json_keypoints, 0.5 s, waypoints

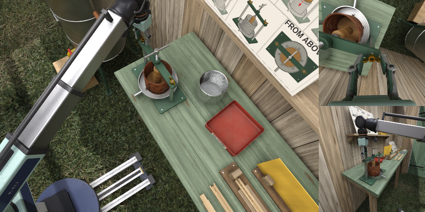R 857 341 236, 0 0 -100, -36 93 0, 40. Base. Camera 617 -218 1003, 17 32 -93, 86 -52 -2
{"arm": {"points": [857.2, 341.4, 356.5, 868.3, 313.2, 236.6, 846.5, 369.1, 236.4]}, "base": [0.0, 0.0, 0.000]}

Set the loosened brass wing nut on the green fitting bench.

{"arm": {"points": [800.7, 336.0, 341.0, 809.1, 308.5, 221.1, 792.8, 362.9, 220.9]}, "base": [0.1, 0.0, 0.000]}
